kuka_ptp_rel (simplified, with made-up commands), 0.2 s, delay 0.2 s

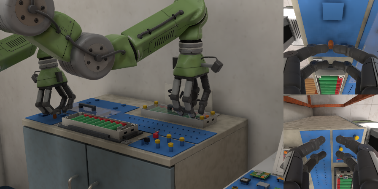R joints 14 -15 55 71 125 142 -68, 460 -291 90, 0 1 -100, -100 1 0, 21, tips 18 -18 147, 18 18 147, -18 18 147, -18 -18 147. L joints 4 -21 37 87 144 130 -50, 405 177 16, 0 -18 -98, 100 -2 0, 6, tips 18 11 130, 18 -11 130, -18 -11 130, -18 12 130. Torso joints 808. Base. Camera -505 -939 427, 74 63 -24, 64 -77 -4

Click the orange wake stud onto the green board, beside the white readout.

L: GRIP(7.2)
L: SET_thumb({thumb_x 0.0, thumb_y 4.1, thumb_z 0.3})
L: SET_index({index_x 0.0, index_y -4.7, index_z -0.7})
L: SET_middle({middle_x 0.0, middle_y 2.5, middle_z 0.0})
L: SET_ring({ring_x 0.0, ring_y -2.0, ring_z 0.0})
